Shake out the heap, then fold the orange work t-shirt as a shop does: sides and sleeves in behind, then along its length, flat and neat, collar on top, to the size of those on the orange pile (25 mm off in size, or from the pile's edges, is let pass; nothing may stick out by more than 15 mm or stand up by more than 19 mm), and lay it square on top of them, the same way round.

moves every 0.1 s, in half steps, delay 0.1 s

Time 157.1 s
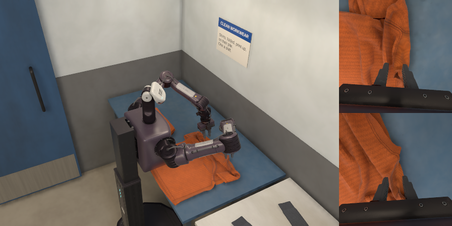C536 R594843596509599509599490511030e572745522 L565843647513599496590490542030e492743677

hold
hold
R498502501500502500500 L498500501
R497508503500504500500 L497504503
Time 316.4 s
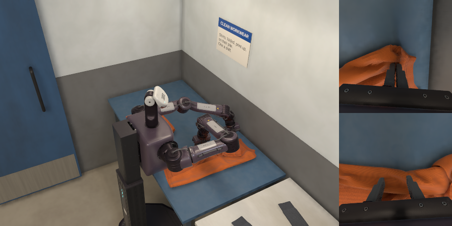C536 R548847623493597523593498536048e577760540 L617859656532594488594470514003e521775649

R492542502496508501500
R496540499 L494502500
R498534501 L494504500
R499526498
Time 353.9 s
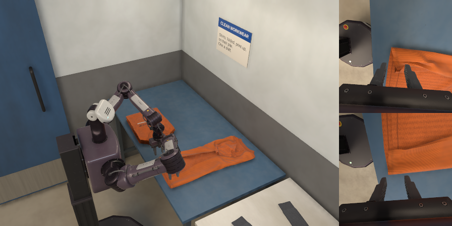C536 R504841553500600500591500542039e503740485 L480841605500600500590500543040e428746650

R488522503501502498497 L497520495501502496497
R487526505501502496500 L497526495501502496500
R485530506501502496500 L498530494
R485532506501502498500 L498532494501502498500
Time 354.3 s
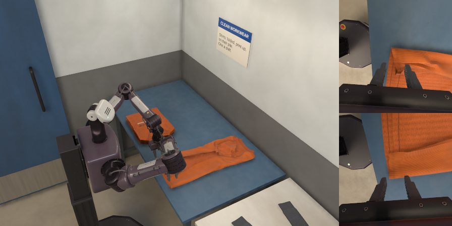C536 R503846554502600501591498541039e504742487 L480846604502600501591498541040e429748650

R485532506503502497500 L498532494503504495497
R489532505 L497532495
R492534502501500498500e505514519 L497532497
R496530501 L499530498
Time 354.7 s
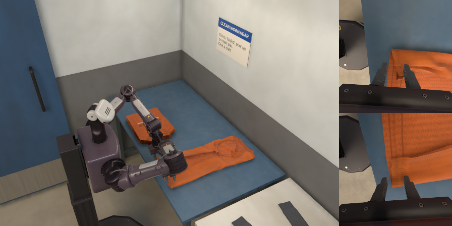C536 R500854555504600502592495540036e506746490 L480853603504600502592495540036e432752650

R498526499 L500526500e511510495
R499520498 L498520499
R499514498 L498514499
R498506499
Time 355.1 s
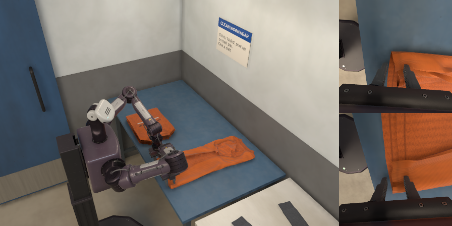C536 R500860555505600502591494540036e507749493 L480860603504600502592495539036e434754649

hold
hold
R500500500 L498502501
R500502500500502500493 L498504501500500500493
R498502499
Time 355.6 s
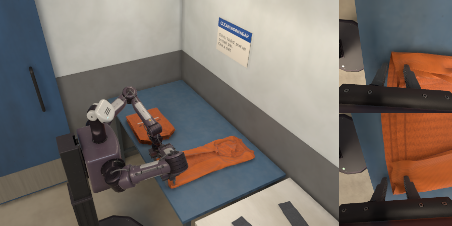C536 R500861555505600502591494540036e507749493 L480861603505600502592495539036e434755649

hold
hold
hold
L498504499
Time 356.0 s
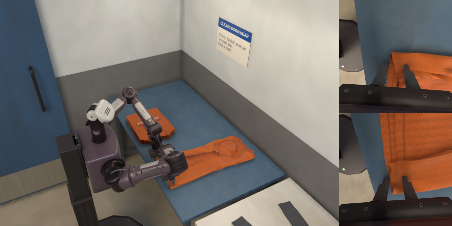C536 R500861555505600503592494539029e507750493 L480861603505600502592494539029e434755649

hold
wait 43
R498500499500500500490 L496504499498500501490
R496500499500500500490 L493504498498500501490
R493502498500500500490 L491504496501500502490
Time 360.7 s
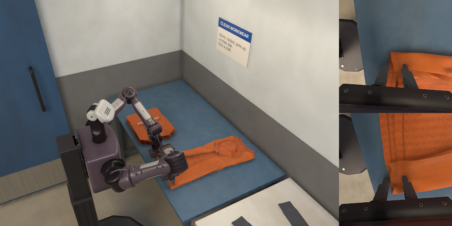C536 R500861555505600503592494539029e507750493 L480861603505600502592494540029e434755649

R493502496498500501490 L491504496501500502500
R493502496499500502490 L491504496
R493502496 L489504497499500502490
R491502496500500500500 L489504497
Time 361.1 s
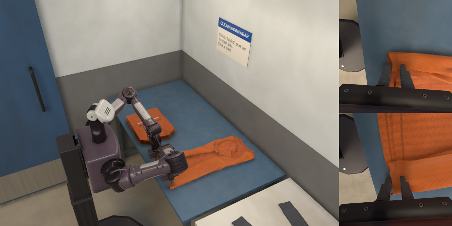C536 R499861555505600502592495539020e507750493 L479861602505600502592494540019e434755649

R491502496 L488504495
R491502496500498500495 L488504495500500500490
R488502495501498502495 L488504495
R488502493 L486504495501500502495
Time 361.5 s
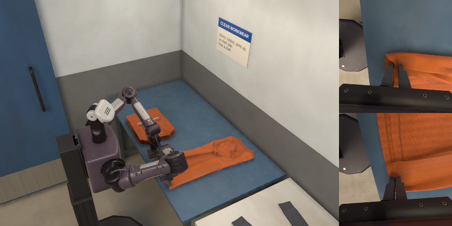C536 R497861554505600502592494540003e507749493 L478860601506600502592494540010e433755650

L489504497501500502495
hold
hold
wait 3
R498500499500500500513 L496502499499500502513
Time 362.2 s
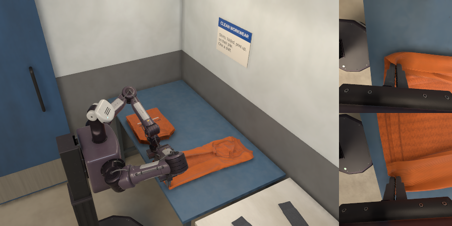C536 R496861554505600503592494540003e507750492 L477860601505600503592494540003e433755650

R496496499500500500517 L496500499499500502517
R493496498 L493498498
R493496496498500501520 L491498496500500500519
R493496496 L491498496
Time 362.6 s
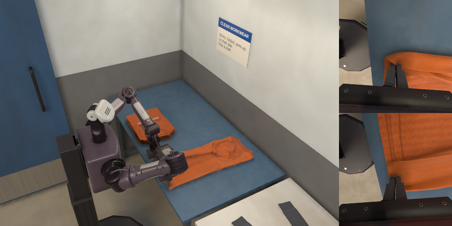C536 R496860554505600503591494540002e507749492 L477860601505600502592495540003e433755650

R493494498500502500514 L493494498500500500510
R495486497 L495486497
R498478499 L498478499
R505474503 L505474503
